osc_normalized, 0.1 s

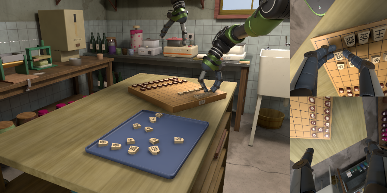R 745 -200 250, 26 0 -96, 96 -11 26, 126, tips 0 -75 146, 12 74 147, -12 74 147. L 477 -82 45, 0 0 -100, 61 79 0, 17, tips 0 18 145, 12 -14 146, -12 -18 146. Base. Camera 81 911 349, 58 -75 -31, -79 -61 -1

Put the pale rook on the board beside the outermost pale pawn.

[0.000, 0.000, 0.000, 0.000, 0.000, 0.000, -1.00, 0.000, 0.000, 0.000, 0.000, 0.000, 0.000, 0.000, 0.000, 0.000, 0.000, 0.000, 0.000, 0.000, 0.000, 0.000, 0.77, 0.000, 0.011, 0.005, 0.000, 0.000, 0.000, 0.000, -0.011, 0.007, 0.000, 0.000, 0.000]
